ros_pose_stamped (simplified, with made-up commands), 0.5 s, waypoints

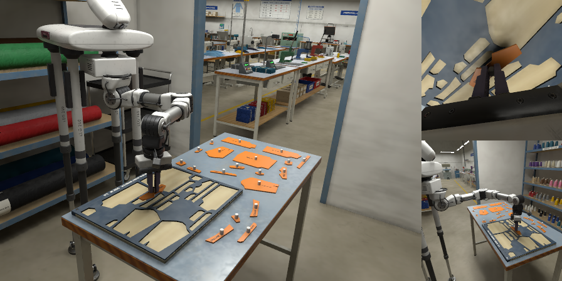R 808 -143 77, -1 0 -100, -19 -98 0, 11. Base. Camera 1651 -632 622, -71 61 -35, 64 77 6
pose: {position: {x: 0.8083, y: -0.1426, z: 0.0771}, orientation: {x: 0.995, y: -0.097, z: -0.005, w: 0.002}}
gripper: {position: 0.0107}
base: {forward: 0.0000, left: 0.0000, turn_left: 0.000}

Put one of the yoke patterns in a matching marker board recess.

pose: {position: {x: 0.7538, y: -0.1435, z: 0.0486}, orientation: {x: 0.995, y: -0.098, z: -0.005, w: 0.002}}
gripper: {position: 0.0000}
